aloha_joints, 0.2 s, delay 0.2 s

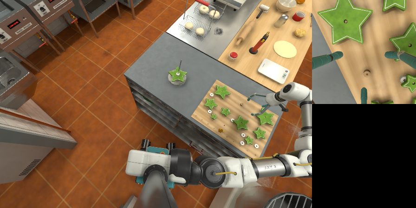R joints 98 83 -104 67 -84 80 62, 474 -643 88, 7 3 -100, -19 98 2, 107, tips 0 -60 199, 51 30 199, -52 30 200. Torso joints 408. Base. Camera 42 -5 1027, 36 6 -93, 14 -99 -1
[1.704, 1.450, -1.819, 1.177, -1.462, 1.393, 1.090, 0.61, 0.000, -0.060, 0.199, 0.051, 0.030, 0.199, -0.052, 0.030, 0.200, 0.408, 0.000, 0.000, 0.000]

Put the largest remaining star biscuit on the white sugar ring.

[1.654, 1.419, -1.800, 0.837, -1.447, 1.439, 1.081, 0.61, 0.000, -0.060, 0.199, 0.052, 0.030, 0.199, -0.051, 0.030, 0.199, 0.408, 0.000, 0.000, 0.000]
